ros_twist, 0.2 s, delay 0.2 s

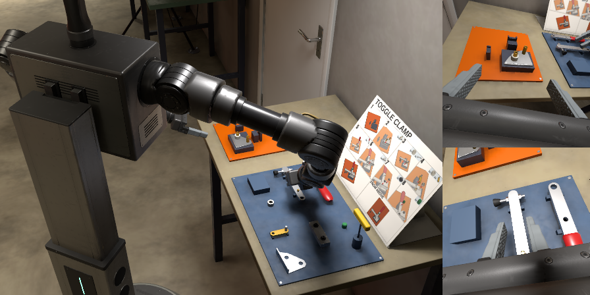R 393 -491 917, 56 46 -69, 64 -77 0, 34. L 489 -107 965, 42 -81 -41, -89 -46 0, 110. Camera -900 -823 2086, 71 33 -62, 41 -91 -2

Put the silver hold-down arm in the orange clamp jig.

right_twist: {linear: {x: 0.012, y: 0.012, z: -0.045}, angular: {x: 0.00, y: 0.00, z: 0.00}}
right_gripper: {position: 0.034}
left_twist: {linear: {x: 0.000, y: 0.000, z: 0.000}, angular: {x: 0.00, y: 0.00, z: 0.00}}
left_gripper: {position: 0.110}
